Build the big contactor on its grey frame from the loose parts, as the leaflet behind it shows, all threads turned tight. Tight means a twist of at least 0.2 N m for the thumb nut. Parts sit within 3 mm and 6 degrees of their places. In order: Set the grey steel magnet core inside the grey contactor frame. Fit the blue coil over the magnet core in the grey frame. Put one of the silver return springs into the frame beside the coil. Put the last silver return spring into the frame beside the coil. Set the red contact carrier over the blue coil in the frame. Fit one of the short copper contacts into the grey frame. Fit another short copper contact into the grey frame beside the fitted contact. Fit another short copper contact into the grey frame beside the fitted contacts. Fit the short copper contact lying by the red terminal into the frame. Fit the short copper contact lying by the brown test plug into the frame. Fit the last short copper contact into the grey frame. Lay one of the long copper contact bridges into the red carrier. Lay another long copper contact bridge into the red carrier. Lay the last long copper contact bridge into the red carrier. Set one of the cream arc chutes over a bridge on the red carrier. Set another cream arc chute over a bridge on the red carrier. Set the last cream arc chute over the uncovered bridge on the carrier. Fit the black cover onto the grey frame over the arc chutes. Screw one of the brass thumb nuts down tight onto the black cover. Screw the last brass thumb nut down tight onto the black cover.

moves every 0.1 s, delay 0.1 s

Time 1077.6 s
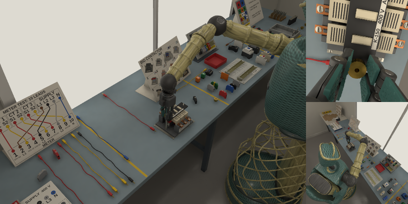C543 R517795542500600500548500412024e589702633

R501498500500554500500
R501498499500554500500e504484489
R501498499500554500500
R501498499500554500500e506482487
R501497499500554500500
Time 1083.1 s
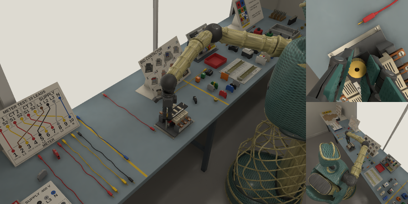C543 R517795542500600500518500598024e586718640

R500500500500551500500e501492498
R500500500500551500500
R500500500500551500500e502489497
R500499500500551500500e502490497
R500499500500551500500e502490497
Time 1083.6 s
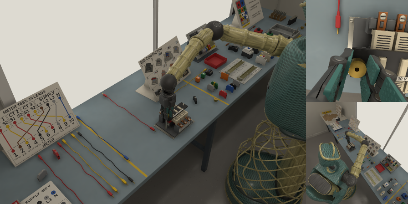C543 R517795542500600500591500541024e587713638

R500499500500552501500
R500499500500552501500e502488496
R501499500500551500500
R501499500500552500500e503487495
R501499500500553500500
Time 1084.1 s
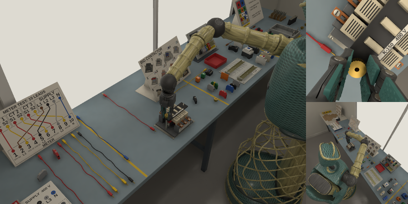C543 R517795542500600500585500447024e588707636

R501499500500553500500e503486493
R501499500500553500500
R501498500500554500500e504484491
R501498500500554500500
R501498500500553500500e505483489
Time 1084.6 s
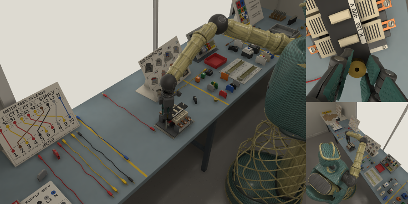C543 R517795542500600500500500400024e590698631

R501498499500553500500
R501498499500554500500e505483487
R501498499500554500500
R501498499500554500500e507482485
R501497499500555500500
